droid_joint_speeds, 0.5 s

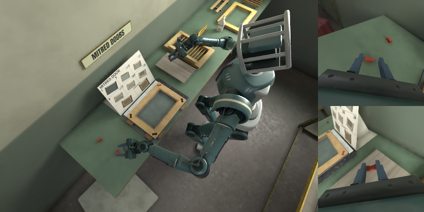R joints 26 45 -27 116 -122 58 -3, 513 -161 97, 59 54 -60, 68 -73 0, 27. L joints 46 80 -67 87 -151 30 69, 541 586 47, 75 32 -58, 40 -92 0, 44. Torso joints 278. Base. Camera 240 709 1131, 17 -41 -90, -92 -40 1

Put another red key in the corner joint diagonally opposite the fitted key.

[0.00, 0.00, 0.00, 0.00, 0.00, 0.00, 0.00, 1.00, 0.10, -0.14, -0.17, -0.23, -0.06, -0.11, 0.04, 0.60, -0.001, 0.000, 0.000, 0.000]
